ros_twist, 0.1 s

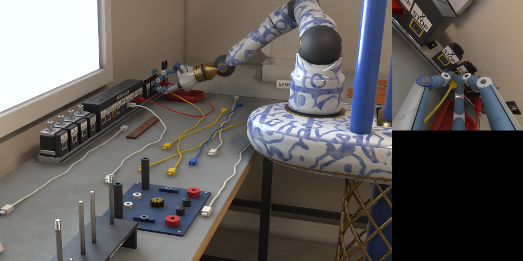R 624 -339 55, 93 4 -36, 17 -92 35, 4, tips 0 -14 145, 2 1 141, -10 10 144. Base. Camera -40 1513 527, 26 -92 -31, -96 -28 2

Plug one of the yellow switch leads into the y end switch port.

twist: {linear: {x: 0.003, y: 0.000, z: 0.029}, angular: {x: 0.00, y: 0.00, z: 0.00}}
gripper: {position: 0.000}
thumb: {thumb_x: 0.000, thumb_y: 0.000, thumb_z: 0.000}
index: {index_x: 0.000, index_y: 0.000, index_z: 0.000}
middle: {middle_x: 0.000, middle_y: 0.000, middle_z: 0.000}
cmd_vel: {linear: {x: 0.000, y: 0.000}, angular: {z: 0.00}}
